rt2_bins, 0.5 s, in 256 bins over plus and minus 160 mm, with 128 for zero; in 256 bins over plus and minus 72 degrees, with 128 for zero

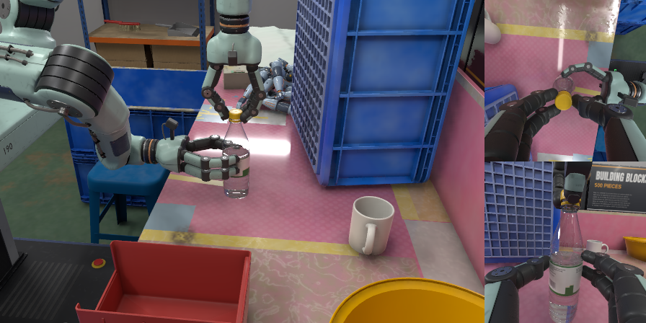R 676 -87 103, 100 0 0, 0 -100 0, 51, tips 0 -36 175, 15 38 178, -15 37 178. L 682 -88 218, 0 0 -100, -99 -14 0, 19, tips 0 21 176, 15 -22 178, -15 -18 177. Camera 792 -991 613, -9 86 -50, 99 10 1

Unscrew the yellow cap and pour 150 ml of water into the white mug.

0 128 128 128 128 128 128 194 128 128 128 128 128 128 128 128 128 129 126 129 128 128 213 248 128 128 128 128 128 128 128 128 128
